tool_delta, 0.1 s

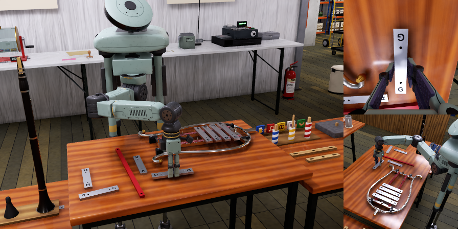R -13 692 1205, 0 100 0, 23 0 -97, 29. Base. Camera 719, -1 35 94, 100 2 0

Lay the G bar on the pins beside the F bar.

R504493463500500502488 B500500500
